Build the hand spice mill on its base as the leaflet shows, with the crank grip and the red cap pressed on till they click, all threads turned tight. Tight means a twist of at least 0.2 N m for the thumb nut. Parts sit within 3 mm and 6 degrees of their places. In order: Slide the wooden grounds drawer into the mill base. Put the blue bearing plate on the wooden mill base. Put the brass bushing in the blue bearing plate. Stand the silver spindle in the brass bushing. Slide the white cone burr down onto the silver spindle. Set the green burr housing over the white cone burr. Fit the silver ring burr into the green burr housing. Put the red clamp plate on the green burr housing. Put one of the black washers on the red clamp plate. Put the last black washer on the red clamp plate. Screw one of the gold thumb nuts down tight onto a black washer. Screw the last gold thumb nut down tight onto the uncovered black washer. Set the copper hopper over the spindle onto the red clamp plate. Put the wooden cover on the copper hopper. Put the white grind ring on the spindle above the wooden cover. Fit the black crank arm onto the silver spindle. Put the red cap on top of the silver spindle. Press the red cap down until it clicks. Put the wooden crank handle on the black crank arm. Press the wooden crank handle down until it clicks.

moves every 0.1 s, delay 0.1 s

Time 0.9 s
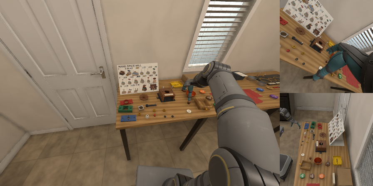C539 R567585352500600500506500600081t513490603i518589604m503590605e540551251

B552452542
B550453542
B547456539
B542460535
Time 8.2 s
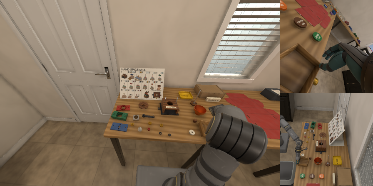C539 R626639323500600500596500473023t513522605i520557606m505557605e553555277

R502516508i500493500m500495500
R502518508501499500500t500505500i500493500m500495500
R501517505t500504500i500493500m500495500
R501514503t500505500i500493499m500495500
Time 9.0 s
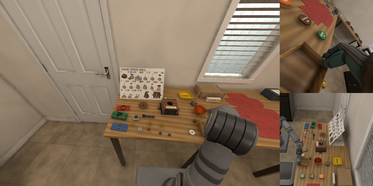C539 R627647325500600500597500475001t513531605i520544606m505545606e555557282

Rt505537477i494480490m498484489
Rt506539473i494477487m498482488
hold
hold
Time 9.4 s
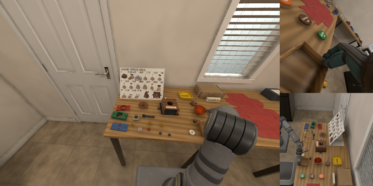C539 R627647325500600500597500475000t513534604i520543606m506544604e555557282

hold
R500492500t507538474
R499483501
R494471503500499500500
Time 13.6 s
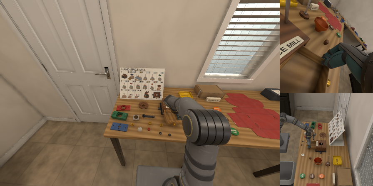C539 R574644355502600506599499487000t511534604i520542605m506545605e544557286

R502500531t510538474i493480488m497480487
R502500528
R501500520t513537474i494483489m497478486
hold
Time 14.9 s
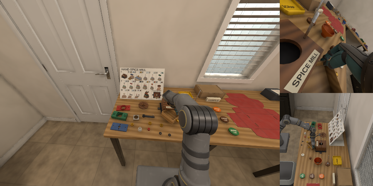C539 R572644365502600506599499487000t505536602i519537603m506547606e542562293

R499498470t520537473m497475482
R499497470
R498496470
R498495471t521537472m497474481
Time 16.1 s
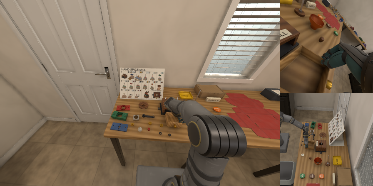C539 R573642346502600506599499487000t517534604i521544606m505542603e544553278

Rt502537474i493476485m499488491
hold
Rt500537474m499488492
R500504499
R500507496t499537475
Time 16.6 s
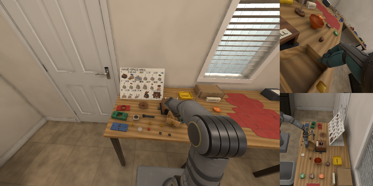C539 R573642346502600506599499488000t524534603i520543605m505539602e544553278

R500510493
R501512492t498537475i493476486m499489492
R501512492
R501512492
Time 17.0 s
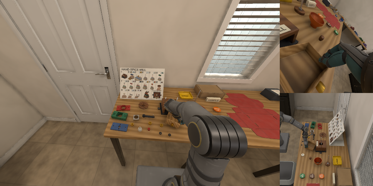C539 R573644345502600506599499488000t523534603i520543606m505539602e544553278

R500509494t497536476m499489492
Rt495534477i492474484m499491494
hold
R501501500t493533478
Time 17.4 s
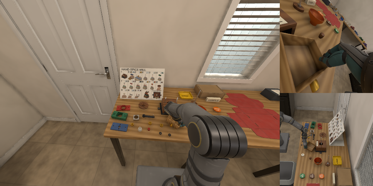C539 R573647342502600506599499487000t524537603i520545606m505538601e544553277

hold
hold
Rt496519491i496486493m499496497
Rt501500500i500499500m500499500
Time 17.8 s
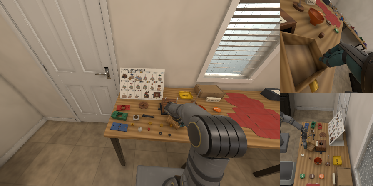C539 R573647342502600506599499487000t524537603i520545606m505538602e544553278

Rt500499500i499501500m501501500
Rt499499500i498501500m501502501
Rt498499500i499502500m500503500
Rt498499500i500506501m500503500
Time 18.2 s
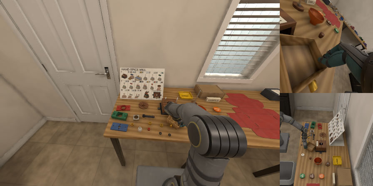C539 R573647342502600506599499487000t526533603i520545606m505539602e544553278

Rt493492500i501512499m501511501
Rt490484501i501518498m501516503
Rt490487501i500513499m501515503
Rt494493501i500505499
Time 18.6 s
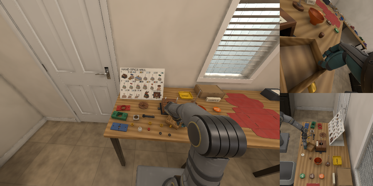C539 R573647342502600506599499487020t518523604i520558606m505552604e544553278

Rt497499500i500499500
Rt498501500m500502500
hold
Ri500499500
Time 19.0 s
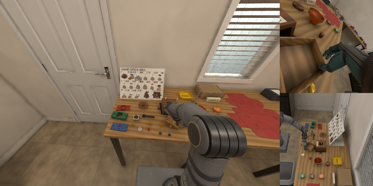C539 R573647342502600506599499487027t513520604i520559606m506558605e544553278

hold
hold
hold
hold
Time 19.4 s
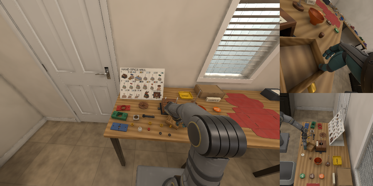C539 R573647342502600506599499487026t513520604i520559605m506559605e544553278

hold
R500500500500505501500
R499499500500510501500
R498499500500516502500
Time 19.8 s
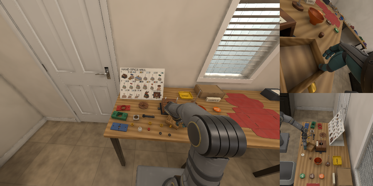C539 R573647342501600506599500485026t513520604i520559605m506559605e544553278

R498499501501520502500
R497499501501522503500
R497499501501524503500
R497499500500524503500
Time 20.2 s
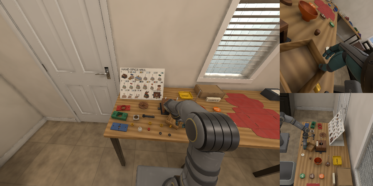C539 R572647342500600507594502466026t513520604i520559605m506559605e544555281

R498499500500523503500
R498499500500520503500
R498499500501517502500
R499499500500511502500
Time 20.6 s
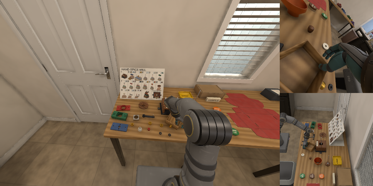C539 R571646342499600507583505445026t513520604i520559605m506559605e544556285

R500500500500506501500
hold
R500500500
hold
hold
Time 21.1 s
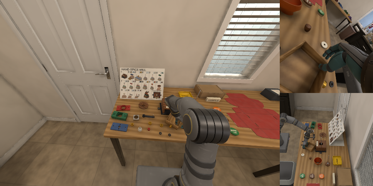C539 R571646342498600507579506439026t513520604i520559605m506559605e545557286

hold
Rt500503500i500497500m500498500
Rt500505500i500494500m500495500
Rt500505500
Rt500504500i500494500m500495500
Rt500504500i500494500m500495500
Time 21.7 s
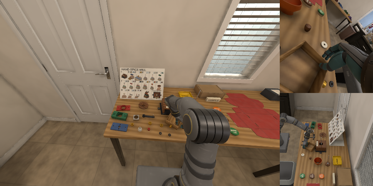C539 R571646342498600507579506439018t513524604i520554606m506555605e544557286

Rt500504500i500494500m500495500
Rt500504500i500494500m500495500
Rt500504500i500494500m500495500
Rt500505500i500494499m500495500
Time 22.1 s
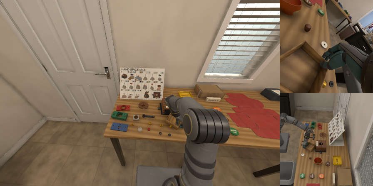C539 R571646342498600507579506439007t513528605i520547606m506549605e544557286

Rt500505500m500495500
Rt500507497i498494498m499497498
Rt502524489i496487495m499491494
Rt505536477i494480490m498485489
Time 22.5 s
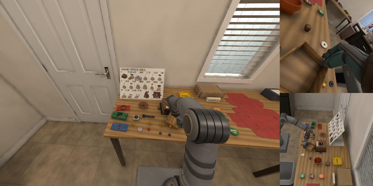C539 R571646342498600507579506439001t513531605i521544606m506544605e544557286

Rt506539473i492478487m498483488
Rt507539473m497481488
Ri492478488
Rt508538474
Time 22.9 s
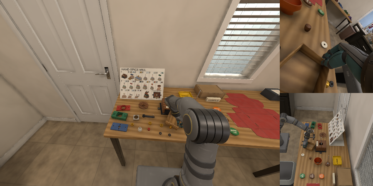C539 R571646342498600507579506439000t512533604i520542605m505544604e544557286

Ri492478487
hold
hold
R501495499500499500500
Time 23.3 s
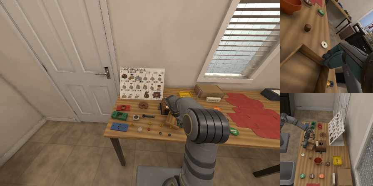C539 R571646342498600507579506439000t512533604i521542605m506544604e544557286

R501492498499497500500
R502490501498491499500
R503492505496485498500
R504494510495480498500
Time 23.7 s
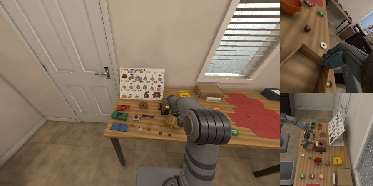C539 R571645342498600506581505441000t512533604i521542605m506544604e544557285

R505496513494477497500
R505497514494476497500
R505497514494475497500
R504497512495478498500
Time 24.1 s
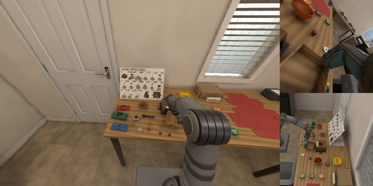C539 R572643345500600500592500460000t512533604i521542605m506544604e544557285

R504497510496482498500
R502498507497488499500
hold
hold
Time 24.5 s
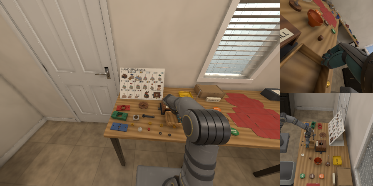C539 R573643348503600496598496480000t512533604i521542605m506544604e544557285

hold
R501500500
hold
Rt509538473
hold
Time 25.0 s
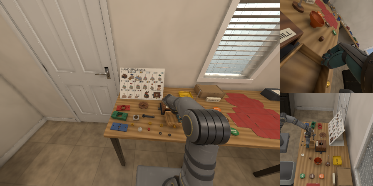C539 R573643349503600495598496482000t512533604i521542605m506544604e544557285

hold
R501501502501501500500
R502502505502502500500
R502502507
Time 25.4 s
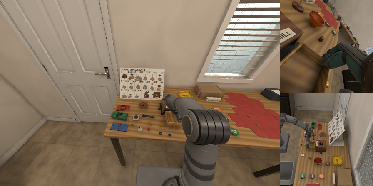C539 R574643349503600495598496482000t512533604i521542605m506544605e544557285

R502502508501502500500
R501501508
R501500508
R501500509
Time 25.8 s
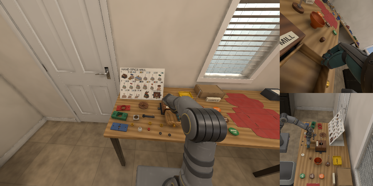C539 R574644351503600496598496480000t512533604i521542605m506544605e544558287

R501499509
R501500509
R501499509
R501500509
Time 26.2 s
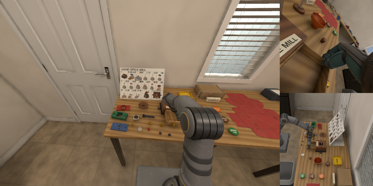C539 R574644353503600496598496480000t511533603i521542605m506544605e544559290

hold
R500499508
Rt512538474i492477487m498480487
hold
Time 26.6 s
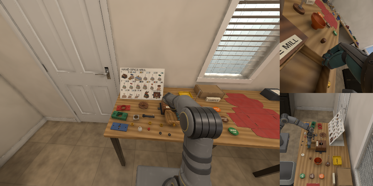C539 R572644353504600496598496479000t510534603i520542605m506544605e541559291

hold
R499499503
R499499499t509538474i493478487m498481487
R498499497
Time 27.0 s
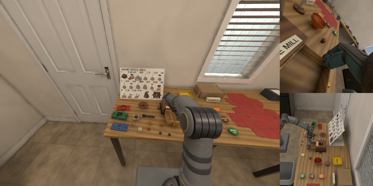C539 R572644353504600496598496479000t510533603i520542605m505544605e541559291

R498499495
hold
hold
Ri494481489m497479486
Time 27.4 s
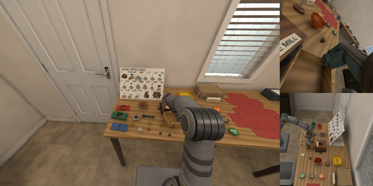C539 R574643352504600496598496480000t508534603i519540605m506545605e544558288

R500500499
hold
hold
Rt513537475
hold
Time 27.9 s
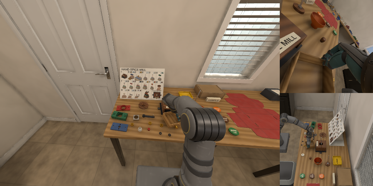C539 R573643351503600496598496480000t507534603i519539604m506545605e544558288

R500499500500501500500
R500499500500506499500
R501499499499512498500
R501499498499518497500
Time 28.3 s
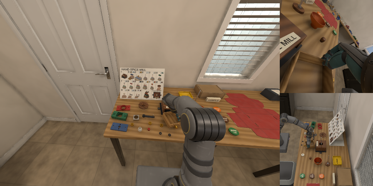C539 R573643351504600496598496479000t507534603i519539605m506545605e544558288

R501499498498521496500t513538474i494483490m497478485
R501499498498521496500e503511517
R501500498498519496500
R501500498499513498500
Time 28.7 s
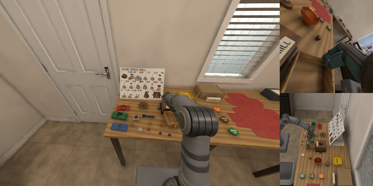C539 R574643351506600494592492461000t508534603i520539605m506545605e543561293

hold
hold
R501499500500501500500
hold
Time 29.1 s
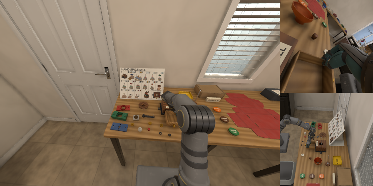C539 R574643350508599492586490451000t508534603i520539605m506545605e544563295

hold
Rt514538474m497477484
hold
hold
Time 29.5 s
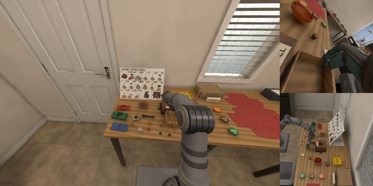C539 R574643350508599492586489450000t508534603i520539605m506545605e544563295

R500500502500499499500
R500500504
R500500506499498499500
R500500507
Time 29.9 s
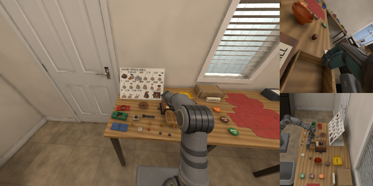C539 R574643351509599492586489451000t508534603i520539605m506545605e544563296

R501500507
R501500507
R501499507
R501500506t514538473i494483491m497477483
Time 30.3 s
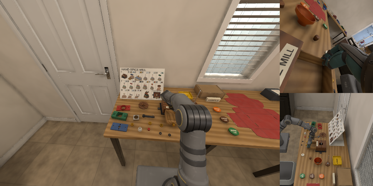C539 R574643353509599491587488452000t508534603i520539605m506545605e544564297

R500499500
hold
hold
hold
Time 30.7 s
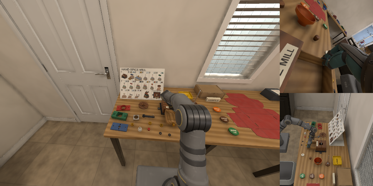C539 R574643353509599491587488452000t508534603i519540605m506545605e544564298

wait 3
R500500499500499500500
hold
Rt515538472m498476482
R500499501500499500500
